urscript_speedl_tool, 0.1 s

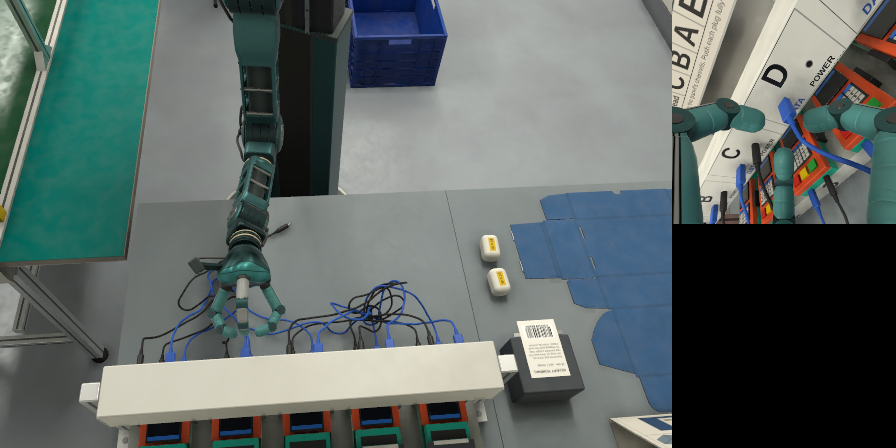R -117 903 323, 7 25 -97, -3 97 24, 37, tips 0 -27 137, 23 13 136, -23 13 136. Base. Camera 1086, 4 85 52, 100 -4 0

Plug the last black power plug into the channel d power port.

speedl(in_tool([0.002, -0.040, -0.043, 0.00, 0.00, 0.00]), a=5)
rq_move(192)
set_thumb([0.000, 0.000, 0.000])
set_index([0.000, 0.000, 0.000])
set_middle([0.000, 0.000, 0.000])
set_base([0.000, 0.000, 0.00])
